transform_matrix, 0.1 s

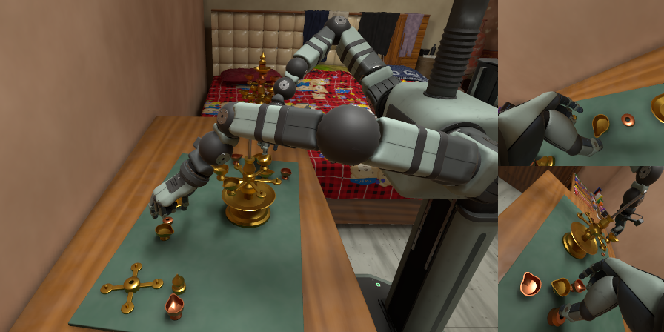R 419 -176 101, -1 0 -100, 55 83 -1, 35, tips 13 6 105, 12 72 106, 5 36 62, -8 34 55. L 673 124 98, 12 -24 -96, -89 -46 0, 36, tips 12 -6 104, 13 -72 105, 6 -36 62, -8 -34 55. Base. Camera 508 693 547, -2 -87 -50, -100 1 2
right matrix: -0.833 0.554 -0.010 0.419 0.554 0.833 -0.004 -0.176 0.006 -0.009 -1.000 0.101; gripper: 0.035; thumb: 0.013 0.006 0.105; index: 0.012 0.072 0.106; middle: 0.005 0.036 0.062; ring: -0.008 0.034 0.055
left matrix: 0.443 -0.888 0.119 0.673 -0.857 -0.459 -0.235 0.124 0.264 0.003 -0.965 0.098; gripper: 0.036; thumb: 0.012 -0.006 0.104; index: 0.013 -0.072 0.105; middle: 0.006 -0.036 0.062; ring: -0.008 -0.034 0.055
base: 0.000 0.000 0.000

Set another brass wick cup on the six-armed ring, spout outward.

right matrix: -0.833 0.554 -0.010 0.421 0.554 0.833 -0.004 -0.174 0.006 -0.009 -1.000 0.098; gripper: 0.036
left matrix: 0.442 -0.889 0.118 0.673 -0.857 -0.458 -0.235 0.124 0.263 0.002 -0.965 0.098
